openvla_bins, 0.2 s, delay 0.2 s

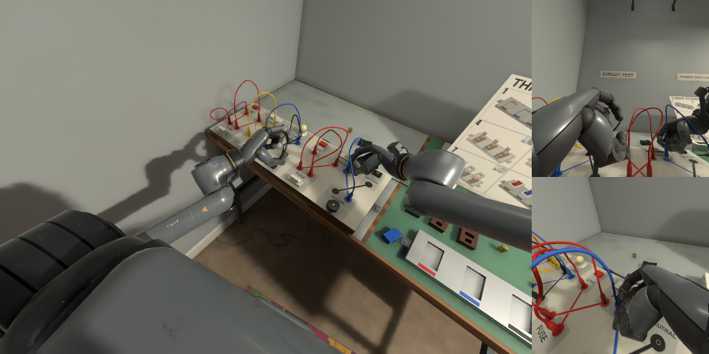R 256 -33 614, -64 32 69, 36 -67 65, 0, tips 17 35 108, 25 55 109, 6 45 63, -14 42 57. L 63 -78 548, 90 13 41, -19 98 10, 10, tips 17 -28 107, 26 -64 109, 6 -44 74, -13 -41 67. Base. Head 28 52. Camera 1332, 0 -62 -79

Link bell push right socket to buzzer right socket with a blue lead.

128 127 127 126 135 123 8 128 126 128 128 130 128 128 128 128 128 128 128 128 128 128 128 128 128 25 128 128 128 128 128 128 128 128 128 128 128 128 128 128 128 128 128
